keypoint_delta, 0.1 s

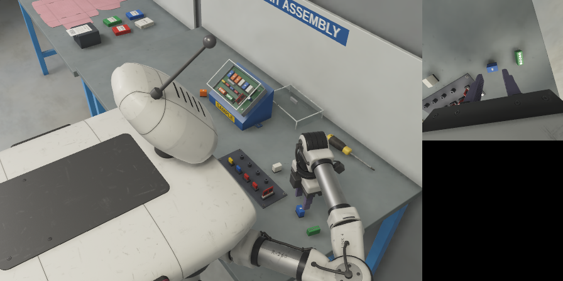R 258 971 791, 1 100 0, 26 0 -97, 42. Base. Camera 1044, -1 68 74, 100 1 0

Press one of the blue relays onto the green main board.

R500505500499499499500499499 B500500500
